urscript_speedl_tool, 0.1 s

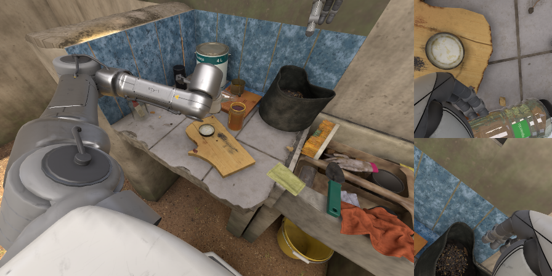R 257 112 476, 0 100 0, 57 0 82, 104, tips 9 -10 133, 25 112 135, 7 113 135, -11 113 131. L 20 376 572, 16 23 96, -4 -97 24, 49, tips 14 -20 134, 24 -84 136, 6 -84 135, -11 -83 131. Camera 496, 0 74 67, 100 0 0

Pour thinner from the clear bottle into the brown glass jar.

speedl(in_tool([0.000, 0.000, 0.000, 0.00, 0.00, 0.00]), a=5) # right
rq_move(0) # right
set_thumb([0.000, 0.000, 0.000]) # right
set_index([0.000, 0.000, 0.000]) # right
set_middle([0.000, 0.000, 0.000]) # right
set_ring([0.000, 0.000, 0.000]) # right
speedl(in_tool([0.000, 0.012, 0.001, -0.09, 0.02, 0.14]), a=5) # left
rq_move(171) # left
set_thumb([0.000, 0.000, 0.000]) # left
set_index([0.000, 0.000, 0.000]) # left
set_middle([0.000, 0.000, 0.000]) # left
set_ring([0.000, 0.000, 0.000]) # left
